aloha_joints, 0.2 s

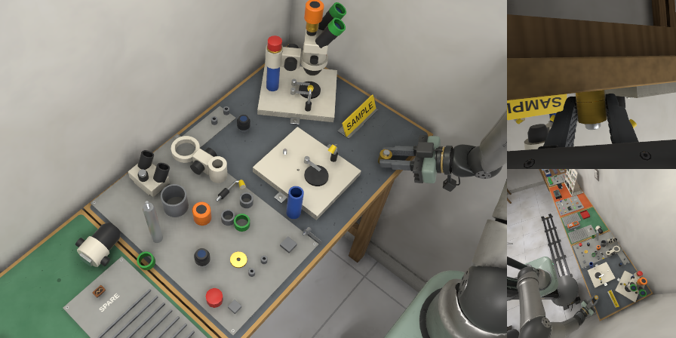R joints 71 57 5 117 85 66 6, 393 -294 16, 86 38 -34, -41 91 0, 29. Torso joints 505. Base. Camera 113 512 1118, 37 -42 -83, -74 -67 1
[1.247, 0.997, 0.085, 2.050, 1.478, 1.160, 0.108, 0.26, 0.505, 0.000, 0.000, 0.000]

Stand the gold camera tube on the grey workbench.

[1.246, 1.012, 0.085, 2.042, 1.481, 1.159, 0.101, 0.17, 0.505, 0.000, 0.000, 0.000]
